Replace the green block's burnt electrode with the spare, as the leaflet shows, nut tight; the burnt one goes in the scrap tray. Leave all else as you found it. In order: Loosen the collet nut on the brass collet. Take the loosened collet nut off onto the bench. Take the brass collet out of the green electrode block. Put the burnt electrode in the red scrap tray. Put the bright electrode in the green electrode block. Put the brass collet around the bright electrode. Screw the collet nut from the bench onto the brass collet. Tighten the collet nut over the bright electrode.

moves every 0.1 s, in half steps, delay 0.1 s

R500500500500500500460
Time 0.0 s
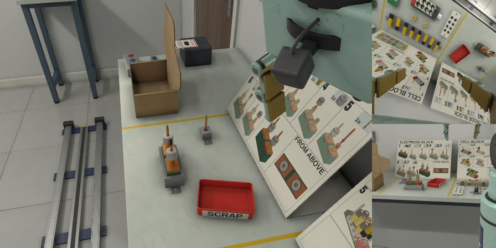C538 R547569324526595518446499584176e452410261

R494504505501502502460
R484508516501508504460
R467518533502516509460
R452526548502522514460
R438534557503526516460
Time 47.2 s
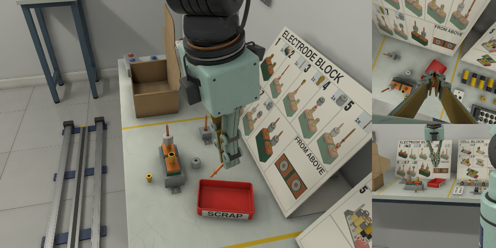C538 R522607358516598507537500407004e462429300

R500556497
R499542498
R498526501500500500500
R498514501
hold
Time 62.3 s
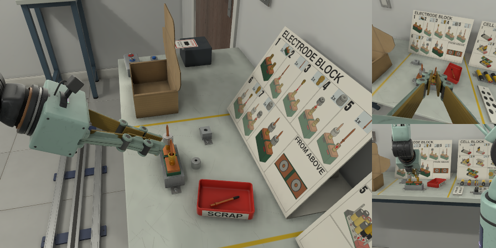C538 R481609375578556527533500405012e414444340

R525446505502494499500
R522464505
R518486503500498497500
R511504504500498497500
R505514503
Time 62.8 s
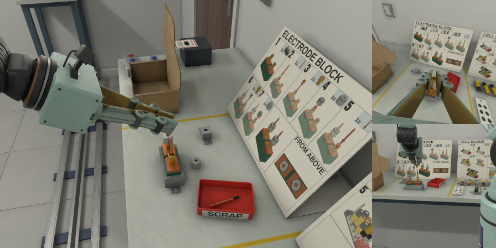C538 R488597376577556530536500407012e419434328

R503512500
R500506500
hold
hold
hold
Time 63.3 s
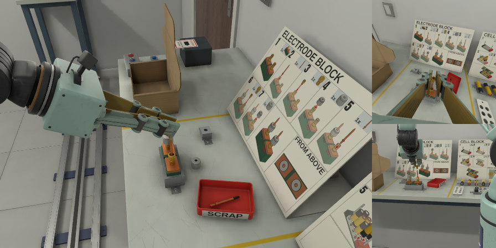C538 R488599376577555531537500407012e419436331

R500510500
R500520500
R501528502
R500530500
R500538500
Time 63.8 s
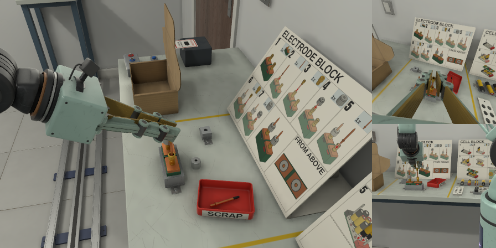C538 R489604376577555531537500407012e420439334

R499546498
R500542500
R500534500
R500524500
R500520500498498501515
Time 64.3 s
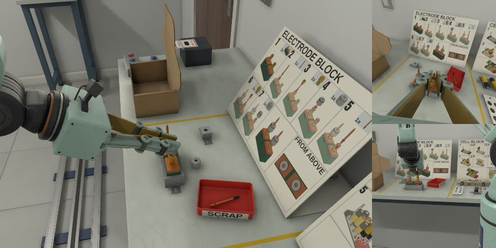C538 R489614376577555531537500407012e422448344

R500510500
hold
hold
hold
hold
hold
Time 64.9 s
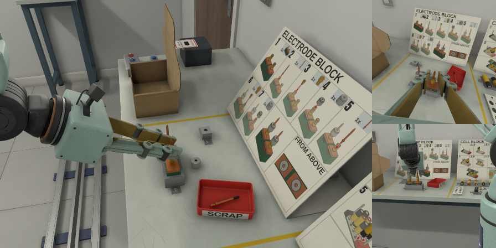C538 R489615376577556531538500407028e423450345

hold
R500484500
R501468502
R508462504498500507500
R515470508494502515514
R520480509491502523500
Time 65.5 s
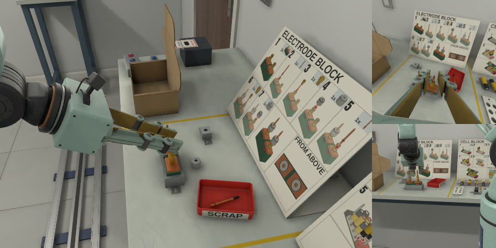C538 R490610377575558530537500407028e423445340

R516490510487500532500
R519496510487498537500
R517496512487498537500
R516496510490498532500
R513498510492500528500
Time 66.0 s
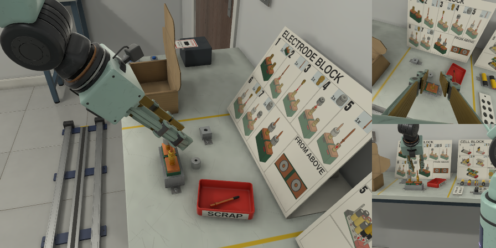C538 R494607380557580522537499407042e431431322

R514500507494500524500
R512500508494500521500
R509500505496498517500
R508500506496498514500
R509500505493500514500
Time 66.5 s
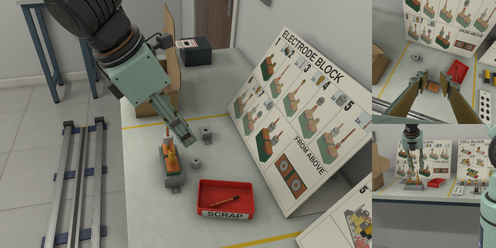C538 R497607382541590516537500407042e439429315

R509500508494500515500
R509502505494500515500
R510502502494500515500
R507504505496498517500
R507504505496498517500
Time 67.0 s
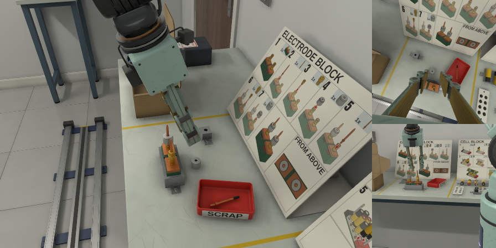C538 R500608383529595511537499407042e444430314

R509504505493500519500
R509508505491500523500
R509512508490500529500
R515520511490500529500
R517534514492500525500
